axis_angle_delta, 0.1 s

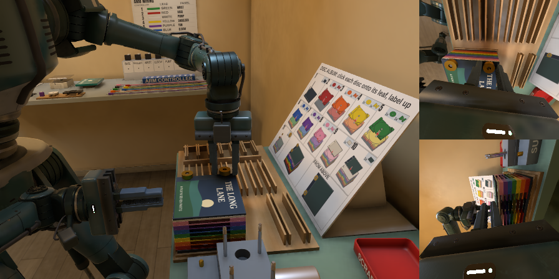R 356 -7 108, 93 36 1, 5 -10 -99, 8. L 451 128 109, 0 0 -100, 98 18 0, 32. Base. Camera 603 -435 421, -28 88 -39, 96 29 -5

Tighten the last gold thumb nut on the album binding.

right position: 0.0 0.0 0.0; gripper: 0.9
left position: 0.0 0.0 0.0; rotation: -0.01 -0.01 1.00 2.3
base: 0.0 0.0 0.0
